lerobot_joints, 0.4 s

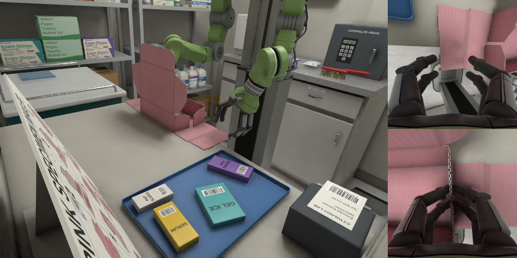R joints -14 -24 34 95 149 97 -107, 476 -110 904, 42 6 -90, 4 -100 -5, 0, tips 19 -7 145, 18 6 144, -18 7 145, -18 -6 145. L joints 26 -25 43 90 156 133 -154, 410 243 925, 19 -36 -91, 2 -93 37, 60, tips 18 38 146, 18 -38 146, -18 -38 146, -18 38 146. Torso joints 809. Base. Camera 968 709 1279, -59 -67 -46, -77 64 5
{"right_j1.pos": -13.5, "right_j2.pos": -23.8, "right_j3.pos": 34.0, "right_j4.pos": 95.4, "right_j5.pos": 148.6, "right_j6.pos": 96.7, "right_j7.pos": -107.4, "right_grip.pos": 0, "right_thumb_x.pos": 18.5, "right_thumb_y.pos": -6.7, "right_thumb_z.pos": 145.5, "right_index_x.pos": 18.4, "right_index_y.pos": 6.1, "right_index_z.pos": 144.1, "right_middle_x.pos": -18.4, "right_middle_y.pos": 7.3, "right_middle_z.pos": 145.2, "right_ring_x.pos": -18.4, "right_ring_y.pos": -6.0, "right_ring_z.pos": 145.1, "left_j1.pos": 25.5, "left_j2.pos": -25.4, "left_j3.pos": 43.1, "left_j4.pos": 90.2, "left_j5.pos": 156.0, "left_j6.pos": 133.1, "left_j7.pos": -153.8, "left_grip.pos": 47, "left_thumb_x.pos": 18.4, "left_thumb_y.pos": 38.0, "left_thumb_z.pos": 146.1, "left_index_x.pos": 18.4, "left_index_y.pos": -37.7, "left_index_z.pos": 146.5, "left_middle_x.pos": -18.4, "left_middle_y.pos": -37.8, "left_middle_z.pos": 146.1, "left_ring_x.pos": -18.4, "left_ring_y.pos": 37.7, "left_ring_z.pos": 146.3, "t1.pos": 809.4, "forward.pos": 0.0, "left.pos": 0.0, "turn_left.pos": 0.0}

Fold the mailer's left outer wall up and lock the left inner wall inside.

{"right_j1.pos": -13.5, "right_j2.pos": -23.4, "right_j3.pos": 33.2, "right_j4.pos": 94.2, "right_j5.pos": 148.9, "right_j6.pos": 96.2, "right_j7.pos": -107.1, "right_grip.pos": 0, "right_thumb_x.pos": 18.5, "right_thumb_y.pos": 16.3, "right_thumb_z.pos": 131.5, "right_index_x.pos": 18.4, "right_index_y.pos": -25.9, "right_index_z.pos": 124.1, "right_middle_x.pos": -18.4, "right_middle_y.pos": -25.8, "right_middle_z.pos": 124.2, "right_ring_x.pos": -18.4, "right_ring_y.pos": 26.0, "right_ring_z.pos": 124.1, "left_j1.pos": 25.3, "left_j2.pos": -24.6, "left_j3.pos": 40.5, "left_j4.pos": 89.5, "left_j5.pos": 158.4, "left_j6.pos": 129.4, "left_j7.pos": -151.5, "left_grip.pos": 48, "left_thumb_x.pos": 18.4, "left_thumb_y.pos": 38.2, "left_thumb_z.pos": 146.1, "left_index_x.pos": 18.4, "left_index_y.pos": -38.4, "left_index_z.pos": 146.4, "left_middle_x.pos": -18.4, "left_middle_y.pos": -38.1, "left_middle_z.pos": 146.1, "left_ring_x.pos": -18.4, "left_ring_y.pos": 38.1, "left_ring_z.pos": 146.4, "t1.pos": 808.0, "forward.pos": 0.0, "left.pos": 0.0, "turn_left.pos": 0.0}
